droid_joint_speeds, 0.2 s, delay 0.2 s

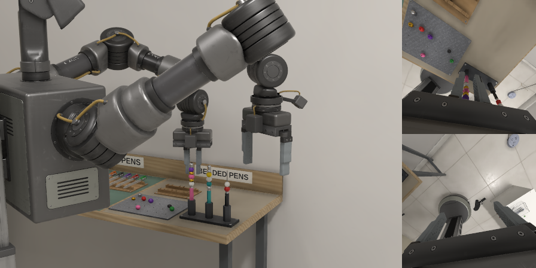R joints 143 46 -128 122 -75 31 157, 427 -347 278, 0 0 -100, 0 -100 0, 110. L joints 110 12 -118 88 -67 21 30, 569 130 135, 0 0 -100, 70 -71 0, 21. Torso joints 669. Camera -478 -1349 640, 58 79 -21, 81 -59 -1

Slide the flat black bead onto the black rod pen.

[0.00, 0.00, 0.00, 0.00, 0.00, 0.00, -0.01, 0.00, -0.26, 0.32, -0.08, 0.27, 0.11, -0.39, 0.16, 0.81, 0.000]
